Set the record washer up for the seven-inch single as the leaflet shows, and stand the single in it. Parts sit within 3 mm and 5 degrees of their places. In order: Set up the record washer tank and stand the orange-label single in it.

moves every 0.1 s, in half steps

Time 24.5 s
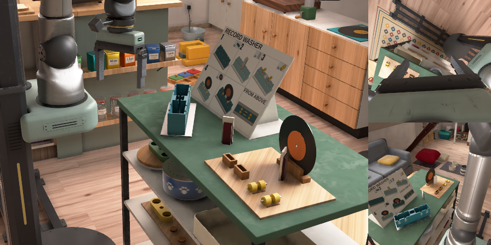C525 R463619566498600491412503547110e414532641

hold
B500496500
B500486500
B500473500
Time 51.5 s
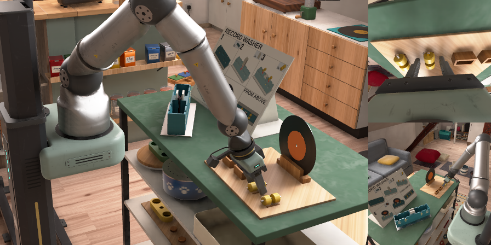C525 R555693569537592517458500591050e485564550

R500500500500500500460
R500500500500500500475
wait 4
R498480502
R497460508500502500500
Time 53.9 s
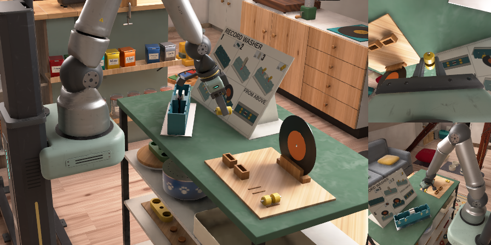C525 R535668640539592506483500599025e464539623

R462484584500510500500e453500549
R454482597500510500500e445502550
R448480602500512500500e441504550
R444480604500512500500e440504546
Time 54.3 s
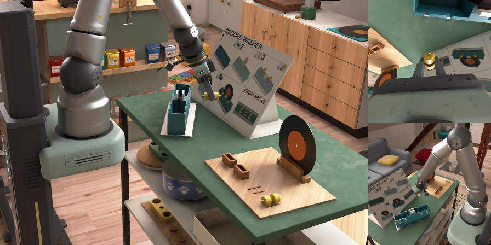C525 R525664660540592503491501600025e452539634

R440482603500512500500e446508542
R438484601500512500500
R440488601500512500500
R440498599500512500500
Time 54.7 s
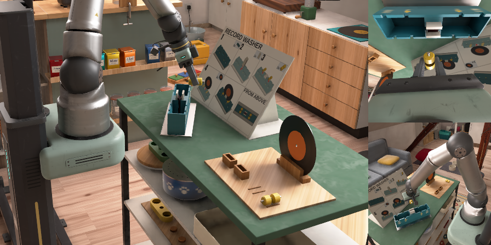C525 R512660683540592499500501600025e441541643

R447510588500510500500
R457524569502508500500
R472532545
R486530524
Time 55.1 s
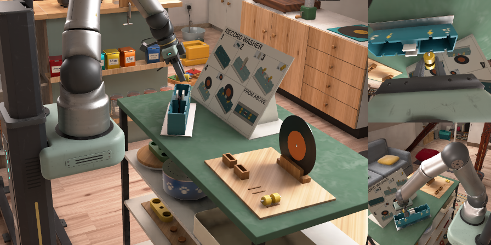C525 R503665698540592497507500600025e435547654

R495520509500500500500
hold
R500502500
hold
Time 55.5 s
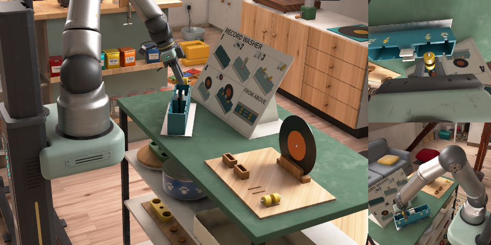C525 R502667699540592497507501600025e435548656

hold
R500518500
R502538500500502502500
R502548500
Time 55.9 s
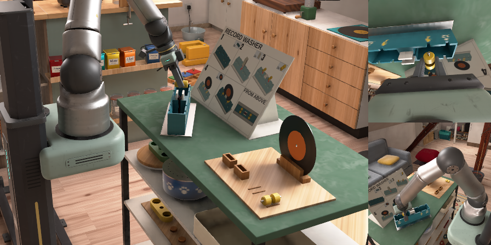C525 R502672699540592496507501600025e435550659

R502544500
R500532500502500500500
R500520498
hold
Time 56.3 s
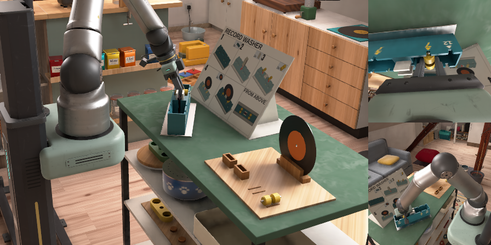C525 R502679699539592497508500600025e436554663

R500504500
hold
hold
R500500500500500502517
hold
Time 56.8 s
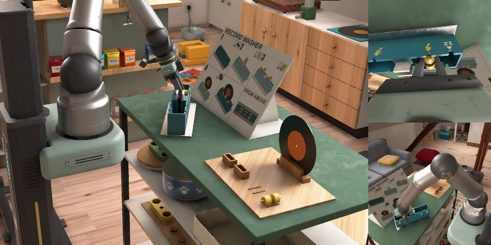C525 R502679699539592497508500600041e437555664

R500500500500500500500
hold
hold
hold
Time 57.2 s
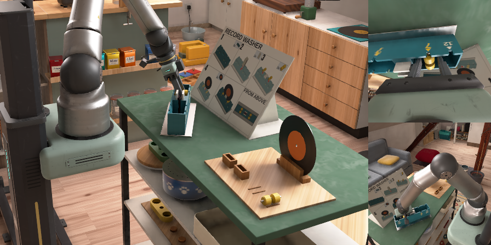C525 R502679699539592497508500600042e437555664

R500480500
R500456498
R503432494
R507420487500498500500
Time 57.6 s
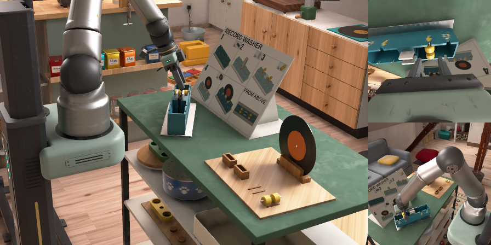C525 R503668698539592497508500600042e436549657

R517422472500496500500
R527434453498494500508
R539450432498494500500
R548466415500492500500
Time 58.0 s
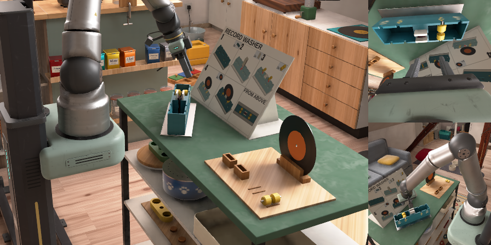C525 R509655686539592499503500600050e438540642

R556486404500490498500
R560500399500488498500
R558512398500488500500
R556518396500490500500
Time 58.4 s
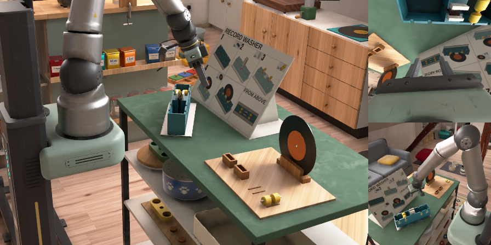C525 R521655666540592502495500600050e445536630

R554520396500490500500
R552520396500490500500
R546518403500490498500e541500466
R539516412500490498500e537502466
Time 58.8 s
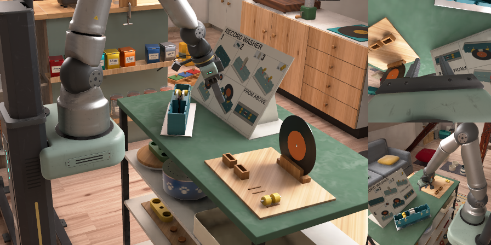C525 R533660642540592506486500599050e454536622

R536514418500492500500e538502462
R534514418500492500500e540502456
R530514423498492498500
R530514422498492498500
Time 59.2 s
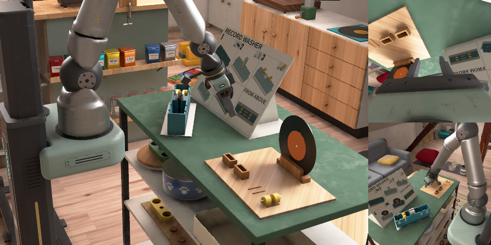C525 R540663624540591508480500598050e463536613

R530514421500492500500e536508438
R530514417500492500500e532510438
R529514413500492500500e531512432
R531516406500492500500e530514422
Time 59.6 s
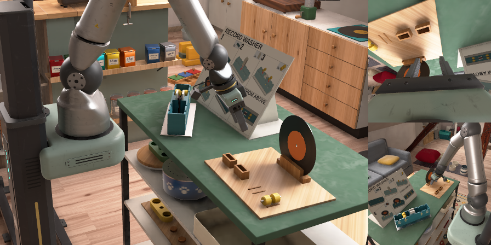C525 R546666608539591510475500597050e470538599

R530518398500490500500e527520415
R531518390500490498500e525524413
R532518384500490498500
R533520386500490500500
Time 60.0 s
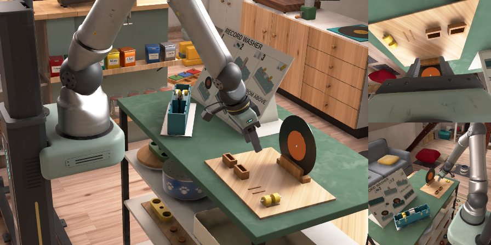C525 R554670582539591513467500594050e476543580

R531524388500490500500
R529526388500492500500
R526528397500492498500
R522530417500492498500
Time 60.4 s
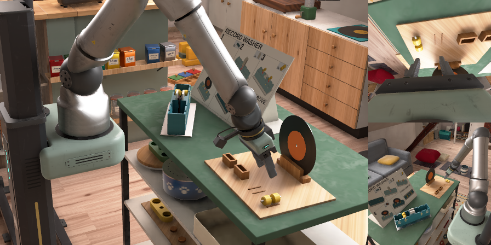C525 R560676559538591516461500592050e481552564

R516530442
R509526469500498500500
R503520486
hold
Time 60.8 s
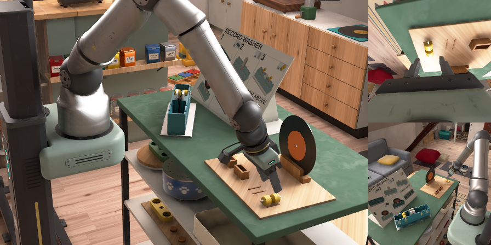C525 R562681552538591517459500591050e484558556

hold
hold
hold
R502516502
